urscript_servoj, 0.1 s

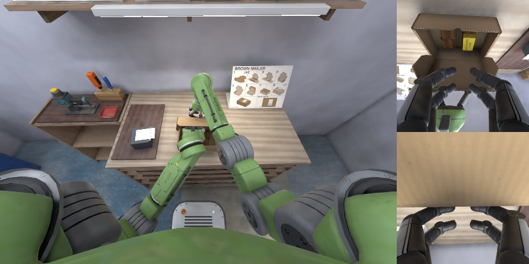R joints -21 17 61 30 41 -125 -25, 598 -12 178, 13 0 -99, 1 100 0, 24, tips 18 -20 130, 18 20 130, -18 20 131, -18 -20 131. L joints -40 -34 56 103 6 -106 -25, 463 23 213, 71 0 -71, 0 100 0, 24, tips 19 20 147, 18 -20 146, -18 -20 147, -18 20 147. Torso joints 739. Base. Head 0 57. Camera 95 1 778, 55 0 -84, 0 -100 0
servoj([-0.3598, 0.2902, 1.0650, 0.5221, 0.7237, -2.1847, -0.4439]) # right
rq_move(206) # right
set_thumb([0.018, -0.020, 0.130]) # right
set_index([0.018, 0.020, 0.130]) # right
set_middle([-0.018, 0.020, 0.131]) # right
set_ring([-0.018, -0.020, 0.131]) # right
servoj([-0.6983, -0.5977, 0.9754, 1.7924, 0.1127, -1.8484, -0.4278]) # left
rq_move(207) # left
set_thumb([0.019, 0.020, 0.147]) # left
set_index([0.018, -0.020, 0.146]) # left
set_middle([-0.018, -0.020, 0.147]) # left
set_ring([-0.018, 0.020, 0.147]) # left
set_torso([0.739])
set_base([0.000, 0.000, 0.0000])
set_head([0.0016, 0.9946])

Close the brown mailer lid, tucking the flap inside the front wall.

servoj([-0.3670, 0.2518, 1.0966, 0.5311, 0.7337, -2.2011, -0.4270]) # right
rq_move(207) # right
set_middle([-0.018, 0.020, 0.130]) # right
servoj([-0.6865, -0.5982, 0.9911, 1.7962, 0.1340, -1.8658, -0.4437]) # left
set_thumb([0.019, 0.020, 0.146]) # left
set_index([0.018, -0.019, 0.146]) # left
set_ring([-0.018, 0.020, 0.146]) # left
set_base([0.000, 0.000, -0.0001])
set_head([0.0010, 0.9930])
